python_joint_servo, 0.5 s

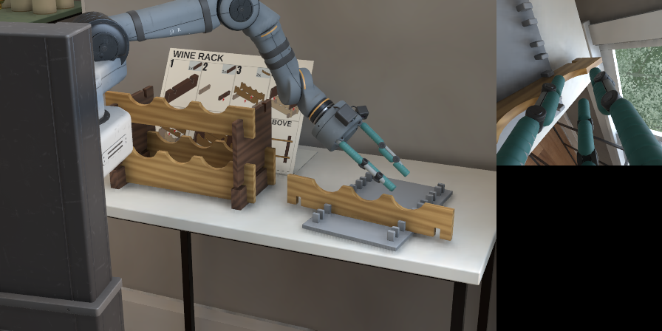R joints 0 54 74 78 92 -50 38, 397 -571 117, -25 -77 -58, 32 -64 70, 40. Torso joints 853. Base. Camera -1254 -669 786, 90 23 -36, 24 -97 -1
arm.servo_j([-0.003, 0.934, 1.285, 1.361, 1.598, -0.866, 0.664])
arm.gripper.move(0.040)
torso.move(0.853)
base.move(0.000, 0.000, 0.000)

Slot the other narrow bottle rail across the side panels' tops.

arm.servo_j([0.005, 0.922, 1.325, 1.331, 1.592, -0.872, 0.680])
